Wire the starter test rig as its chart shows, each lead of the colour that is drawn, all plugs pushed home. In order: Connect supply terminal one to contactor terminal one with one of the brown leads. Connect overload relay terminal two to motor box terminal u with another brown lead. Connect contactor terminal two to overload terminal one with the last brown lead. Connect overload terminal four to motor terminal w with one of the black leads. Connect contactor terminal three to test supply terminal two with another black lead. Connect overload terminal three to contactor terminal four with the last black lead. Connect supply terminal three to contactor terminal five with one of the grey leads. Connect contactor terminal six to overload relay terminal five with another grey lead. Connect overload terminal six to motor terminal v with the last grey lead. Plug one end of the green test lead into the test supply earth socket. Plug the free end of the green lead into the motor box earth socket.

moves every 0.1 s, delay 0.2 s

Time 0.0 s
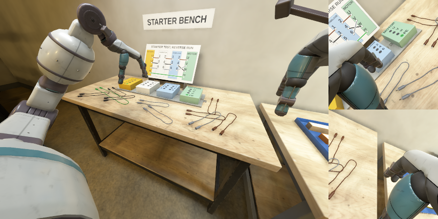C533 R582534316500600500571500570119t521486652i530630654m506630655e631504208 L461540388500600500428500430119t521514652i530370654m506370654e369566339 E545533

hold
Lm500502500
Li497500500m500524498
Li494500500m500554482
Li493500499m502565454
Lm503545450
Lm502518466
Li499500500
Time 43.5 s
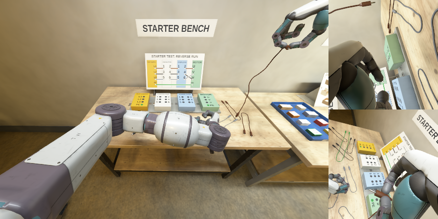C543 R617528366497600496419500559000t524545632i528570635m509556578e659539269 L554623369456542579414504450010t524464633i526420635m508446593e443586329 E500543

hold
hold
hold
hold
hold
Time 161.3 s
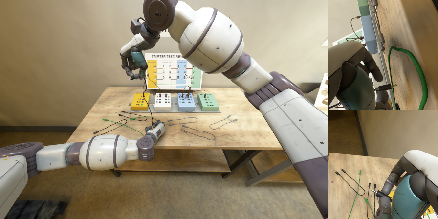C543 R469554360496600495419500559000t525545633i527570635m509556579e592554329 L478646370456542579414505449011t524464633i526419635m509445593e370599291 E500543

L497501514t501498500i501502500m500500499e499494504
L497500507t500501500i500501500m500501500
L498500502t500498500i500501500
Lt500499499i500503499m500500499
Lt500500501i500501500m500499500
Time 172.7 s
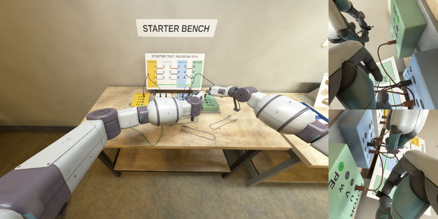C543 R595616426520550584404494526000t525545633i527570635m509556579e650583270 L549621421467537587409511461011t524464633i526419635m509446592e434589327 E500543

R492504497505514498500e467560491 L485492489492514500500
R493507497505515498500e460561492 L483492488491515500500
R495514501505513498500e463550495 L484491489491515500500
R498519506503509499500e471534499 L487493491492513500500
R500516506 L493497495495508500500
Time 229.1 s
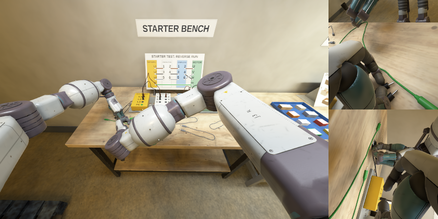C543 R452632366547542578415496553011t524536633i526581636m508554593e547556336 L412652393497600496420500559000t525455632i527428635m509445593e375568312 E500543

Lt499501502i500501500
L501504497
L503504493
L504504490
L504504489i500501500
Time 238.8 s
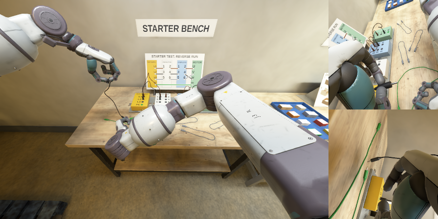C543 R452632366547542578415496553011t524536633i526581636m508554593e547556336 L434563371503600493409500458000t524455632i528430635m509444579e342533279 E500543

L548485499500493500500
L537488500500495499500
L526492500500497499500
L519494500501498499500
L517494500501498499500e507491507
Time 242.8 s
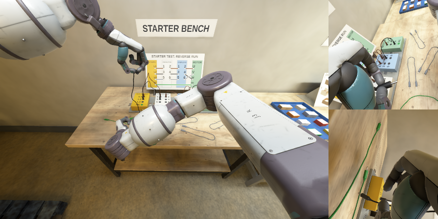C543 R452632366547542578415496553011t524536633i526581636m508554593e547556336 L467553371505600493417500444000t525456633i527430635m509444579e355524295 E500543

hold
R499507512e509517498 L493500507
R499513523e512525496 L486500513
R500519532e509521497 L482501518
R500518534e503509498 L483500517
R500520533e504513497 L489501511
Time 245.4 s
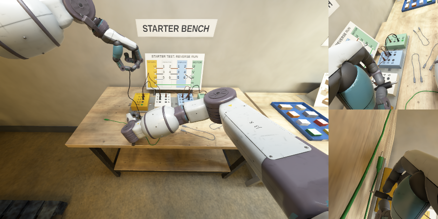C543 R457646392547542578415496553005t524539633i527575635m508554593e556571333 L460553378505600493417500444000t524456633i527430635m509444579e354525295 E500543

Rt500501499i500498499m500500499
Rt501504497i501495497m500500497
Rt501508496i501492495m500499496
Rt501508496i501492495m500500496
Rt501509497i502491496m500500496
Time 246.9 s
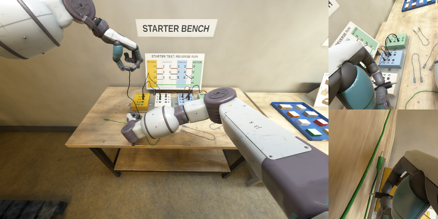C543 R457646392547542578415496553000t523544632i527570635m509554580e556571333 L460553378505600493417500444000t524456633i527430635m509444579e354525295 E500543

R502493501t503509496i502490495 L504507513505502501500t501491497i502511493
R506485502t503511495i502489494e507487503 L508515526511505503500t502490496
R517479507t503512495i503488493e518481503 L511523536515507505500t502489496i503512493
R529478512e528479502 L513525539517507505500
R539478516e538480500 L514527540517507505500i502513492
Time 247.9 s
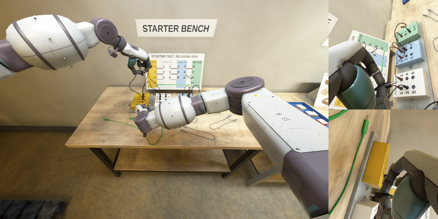C543 R476632400546542578415495553000t524545632i530570635m508556579e575558333 L467569403496596528409508459000t525455633i527430635m509444579e363531304 E500543

R549488520e540485488 L517530515514506503500
R550488520501500500500e541486486 L517531514514506503500
R550490519e540488485 L516533513513505504500
R550487520e538487484 L517531514513505504500
R550487520e536486483 L517530514513506503500
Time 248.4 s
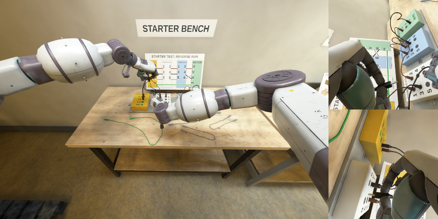C543 R502626409547541578416495553000t524545632i530570635m508556579e597551327 L475584413494586550405511471000t525455633i527430635m509444579e367539309 E500543

R550489519501501501500e534489482 L516534513513506503500
R548490520e531490482 L516532513513505503500
R545491521e526492484 L517532513513505504500
R538497524e519497488 L516533514513505504500
R530504525501500500500t504511495e510502493 L516533514513506503500
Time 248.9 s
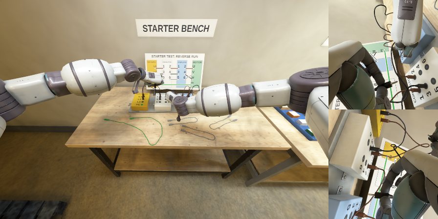C543 R527620419547540579416493554000t524545632i530570635m508556579e615544318 L484599421495573568402510482000t525455633i527430635m509444579e372549312 E500543

R517510526 L515530514513505503500
R508513524 L512527512511504503500
R501510515 L507519507507503502500
L503506503
hold
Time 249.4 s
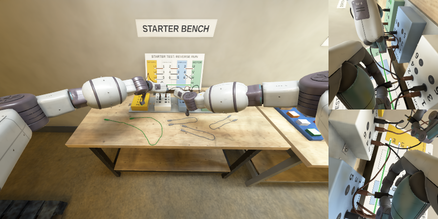C543 R540621430547539579416493554000t524545632i530570635m508556579e618546316 L491612428497558581401507492000t525455633i527430635m509444579e379565315 E500543

hold
hold
hold
L499501501
R500501501 L499501501
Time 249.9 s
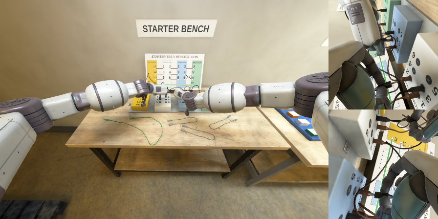C543 R540623433547539579416493554000t524545632i530570635m508556579e618547317 L492615430498555584400506494000t525455633i527430635m509444579e380567315 E500543

L499500501
Rt505511495i500488493
hold
hold
hold
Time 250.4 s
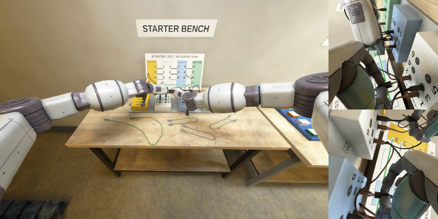C543 R540623433547539579416493554000t524545632i530570635m508556579e618547316 L492616430498555584400506494000t525455633i527430635m509444579e380567315 E500543

hold
hold
hold
R501503501498500502500
R502507502495500504500
R503510503494501506500
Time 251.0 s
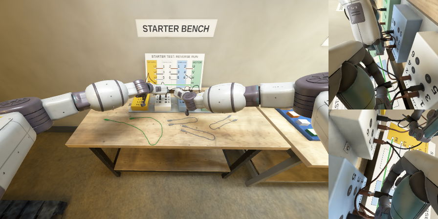C543 R540623433547539579416493554000t526544632i529570635m508556579e617547316 L492616430498555584400506494000t525455633i527430635m509444579e380567315 E500543

R503510503494501506500
R502510501
R501508500
R499509499e498502502
R499509499
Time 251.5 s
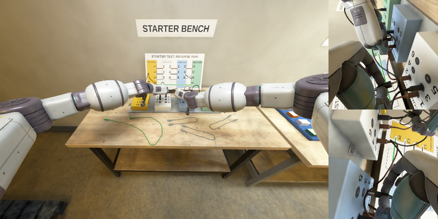C543 R541628434545549575417491555000t526544632i529570635m508556579e618548316 L492616430498555584400506494000t525455633i527430635m509444579e380567315 E500543

hold
hold
R500501500
hold
hold
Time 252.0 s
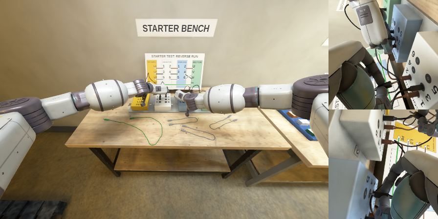C543 R541631433545549575417491555000t526544632i529570635m508556579e617549316 L492615430498555584400506494000t525455633i527430635m509444579e380567315 E500543

hold
hold
R500504499t503514494i501485491
R501506499500501501500t504521489i503479486m500500501
R501509499t505522488i501477484
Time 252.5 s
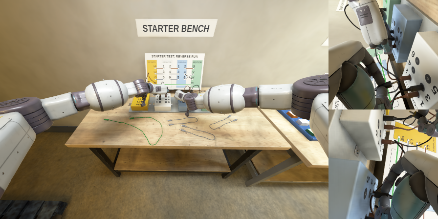C543 R541631433545549575417491555000t526544632i529570635m508556579e617549316 L492615430498555584400506494000t525455633i527430635m509444579e380567315 E500543

R502511498500501501500t503522487i499478485
R501510499501501502500i503478486m500500499
R502511500501501502500
R502514500
R502515500
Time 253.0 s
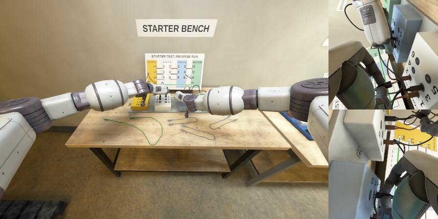C543 R541633433544550575418488556000t522545632i528570635m508556579e617552316 L492615430498555584400506494000t525455633i527430635m509444579e380567315 E500543

R502515501500500500500
hold
hold
hold
hold
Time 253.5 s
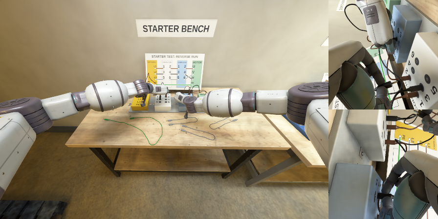C543 R541635433544550575419486557000t520546632i528570635m508556578e617555316 L492615430498555584400506494000t525455633i527430635m509444579e380567315 E500543

hold
R502506500t507520489i504479487
R501503500500500500500t507519491i504481489
R500501501t506512494i502487493m500499503
R500500501t505500499i500500498m500498509
R500500500t504491502i499510500m500499508
R500500500t504491502i499511501m500499508
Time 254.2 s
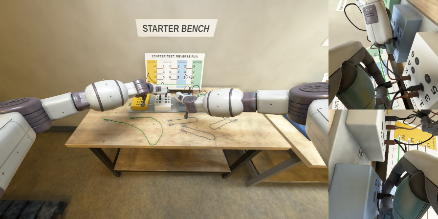C543 R541635433544550575419486557000t520546632i527570635m508556578e618554316 L492615430498555584400506494000t525455633i527430635m509444579e380567315 E500543

Rt502491501i499510501m500500503
R499498499t500497500i499503501m500500505e498495501
R498495496
R496491494i500499500 L501501500500499500500
R494485487 L505503501502495500500
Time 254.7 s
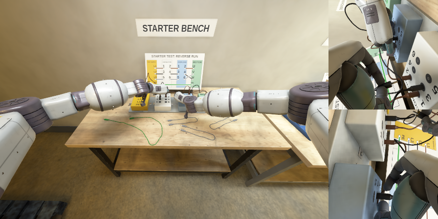C543 R541634432544550575419486557012t525535633i526582635m508554590e618554316 L492615430498555584400506494000t525455633i527430635m509444579e380567315 E500543

R495476482499499499500 L509504503504489501500
R507474479497495498500e521474487 L512504504505485501500
R523479479495491498500e532471478 L513502505507482502500
R534487482494488498500e536475472 L514502505508481502500t500489495
R534494487495489498500e532481473 L515504505508481502500
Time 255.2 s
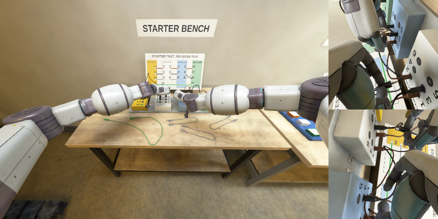C543 R539625426542550575417488555012t524535633i526581636m508554593e622547313 L495616431488552585402506482000t525455633i527430635m509444579e386579314 E500543

R522497494497493499500 L514503506507481501500
R508501498498497500500 L512507507506483501500
L508514509505488501500
L504518510504493501500
L502514507
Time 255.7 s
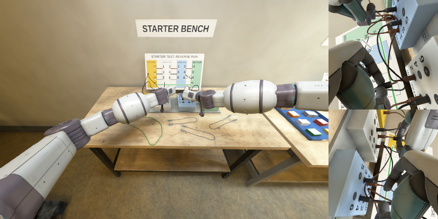C543 R550622420533554578410493543012t524535634i526581636m508554593e634539303 L500618434461542582411507454000t524455633i527430635m509444579e403597315 E500543

L501506502501499501500
Lt501488494i502511494
hold
R500501500
hold
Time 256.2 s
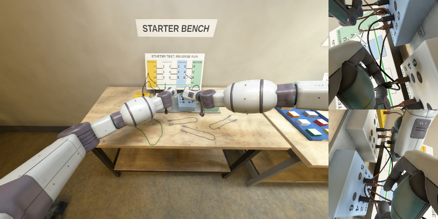C543 R550621420533554577410493543012t524535634i526581636m508554593e634539303 L501623437455539580414507449000t524455633i527430635m509444579e410601315 E500543

hold
hold
hold
L501504498504499500500e500505497
L501510496508499500500
L501515494511499500500
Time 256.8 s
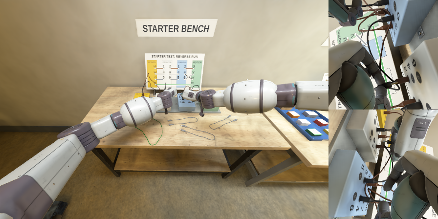C543 R551622420533554577410493543012t524535634i526581636m508554593e634539303 L501623437455539581414507449000t524455633i527430635m509444579e410601315 E500543

L500512496511498500500
L500510497507499501500
L500509499
L499508500
L500509499501500500500
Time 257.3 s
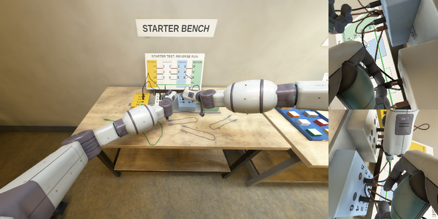C543 R551621420533554577410493543012t524535634i526581636m508554593e634539303 L501627435453528584416515448000t524455633i527430635m509444579e411609310 E500543

L501507497
L502504495
L502501496
hold
hold
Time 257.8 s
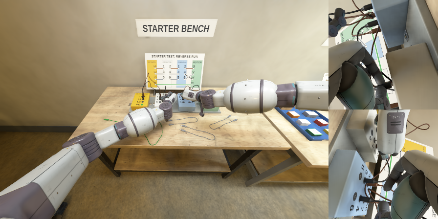C543 R551622420533554577410493543012t524535634i526581636m508554593e634539303 L501630434453526585416515449000t524455633i527430635m509444579e412611309 E500543

L501503499t503485492i503514492
L501506499500499499500t504478487i504521487m500500501
L501508499t505477486i505522486
L500509499500500499500t505476486i504522486
L500509499500500499500m500500499
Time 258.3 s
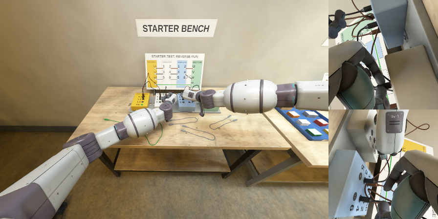C543 R551622420533554577410493543012t524535634i526581636m508554593e634539303 L501631434453526584416516448000t523454633i528430635m509444579e412612308 E500543

L500512499500500499500
L501514500500500499500e502504497
L501516500e502504498
L501512500
hold
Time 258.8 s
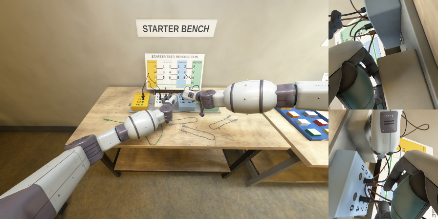C543 R551622420533554577410493543012t524535634i526581636m508554593e634539304 L501634434453526585416518448000t521454633i527430635m509444578e413613308 E500543

hold
hold
L500506500500500500500
L500503500t506482490i504518489
L501501500t502494497i501507497
L501499499t500501500i500500501
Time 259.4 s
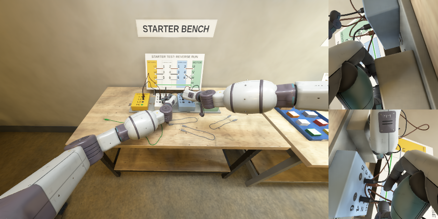C543 R551622420533554577410493543012t524535634i526581636m508554593e634539304 L501634434453526585416519448000t520453633i527430636m509444578e413614308 E500543

Li500499500
L500499500t500500499
Lt500500499i500499499
L500498499t500503499i500497499
L501495497t502507500i499493499m500501504
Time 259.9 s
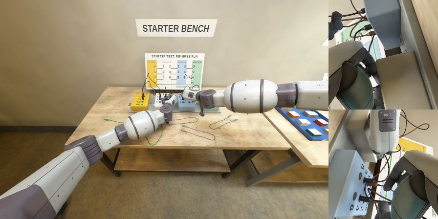C543 R551621420533554577410493543012t524535634i526581636m508554593e634539303 L501634433453526585416518448000t519455633i527428636m509444578e412613307 E500543

R499500499499500500500 L503491494t503509501i499491500m500501507
R494493495494501503500 L507482487t503506501i499494500m500499508
R489485491489502506500 L508473480499500500500i500498500m500500508e494492503
R484477487486504508500 L503464473498500500500t502500500m500500507e486488503
R481477484483504508500 L494461467497500500500e478487501
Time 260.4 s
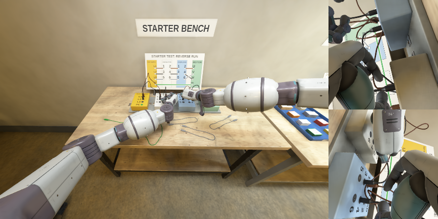C543 R549620419532559574410493544012t524535634i526581636m508554593e634537303 L503628429454526585416518449012t523464633i526419635m509445586e411613307 E500543

R480481483482504509500e487462505 L485465461495500501500t501500500e471489496
R479483483482504509500e491475502 L478470457495500501500m500500501e466489492
R478490482482505510500e492484503 L475482452494500501500e463493485
R477494482482504510500e491488505 L474493449494501500500e463497481
R478500482482504510500e491494506 L473499448495501500500e463498477
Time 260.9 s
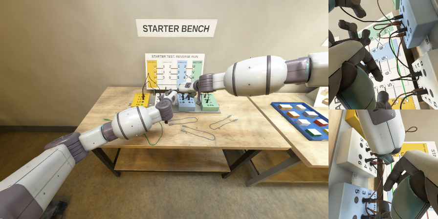C543 R541612411526579555414492551012t524535634i526581636m508554593e630520305 L499612413454530584416515448011t524464633i526419635m509445592e400607306 E500543

R479506483482504509500e490496507 L472502449495500501500e465498476
R482513486482504509500e490501508 L475507452495500501500e470499476
R485520489482504510500e494515509 L478513457495500501500e473501477
R487527490482505510500e496525509 L482519464495500500500e478503478
R489531491483507510500e495526509 L485521471496500500500
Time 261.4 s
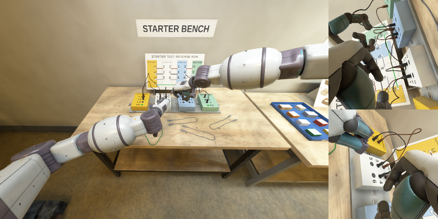C543 R529613402514595527419495559012t524535634i526581636m508554593e625517308 L486612387456537582414509449011t524464633i526419635m509445592e381606295 E500543

R489533492486510509500e494521508 L487522476496500501500
R489535490489513508500e493519508 L488523478497500501500
R490530491493514506500e493514507 L493515486
R491523492496512504500 L497506495
R495513495498508502500 L500500500
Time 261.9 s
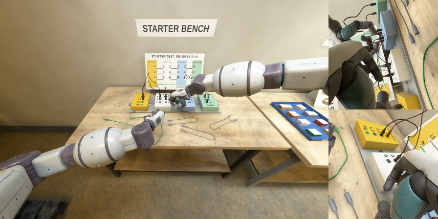C543 R522630395498600499431500573012t524535634i526581636m508554593e622528313 L478623371456542579414505450011t524464633i526419635m509445592e371607285 E500543

hold
R501500501
hold
hold
hold
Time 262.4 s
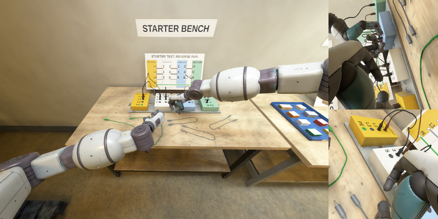C543 R520635393496600496439500579012t524535634i526581636m508554593e621531314 L478623371456542579414505449011t524464633i526419635m509445592e370607284 E500543

hold
R501500499
hold
R500500499
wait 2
R490508491
R481516482
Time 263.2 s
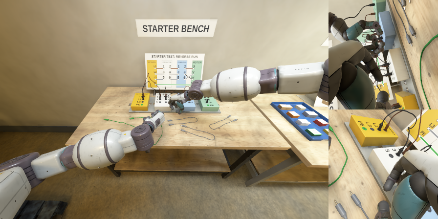C543 R520635393496600496439500579012t524535634i526581636m508554593e621531314 L478623371456542579414505449011t524464633i526419635m509445592e370607284 E500543

R480523480500499500500
R486523487e494515505
R493524493e495515504
R497524497e495516504
R500524500e496516503
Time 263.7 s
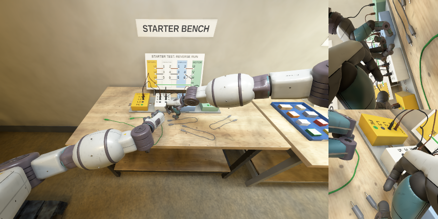C543 R513643387496600496438500578012t524535634i526581636m508554593e619536316 L478624371456542579414505449011t524464633i526419635m509445592e371607284 E500543

R500522500e497515502
R500517500e498512501
R500512500e499509500
R500505500e500504500
hold
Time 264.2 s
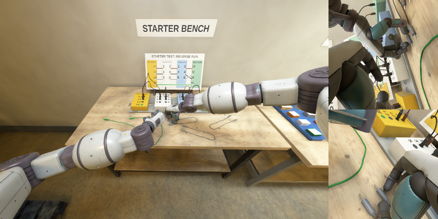C543 R512654386496600496438500578012t524535634i526581636m508554593e617543317 L478623371456542579414505449011t524464633i526419635m509445592e371607283 E500543

Rt500501500 L500501500499500500500
hold
hold
hold
Ri500499500
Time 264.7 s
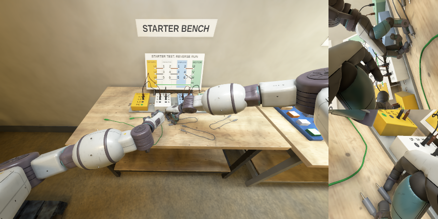C543 R512654386496600497438500578011t524536633i526581635m508554593e617544317 L478623371456543579414505449011t524464633i526419635m509445592e371607284 E500543

Rt500504500i500496500
Ri500495500
hold
Rt500503500i500495501
hold
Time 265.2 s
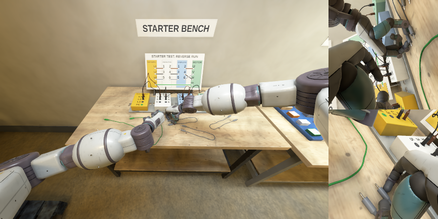C543 R512655386496600497438500578006t524539633i526577635m509554593e617544317 L478623371456543579414505449011t524464633i526419635m509445592e371607284 E500543

Ri500495500
Rt500500499i500499499
Rt501504498i501495498m500500498
Rt501508496i501492496m500499496
Rt502509496i502491496
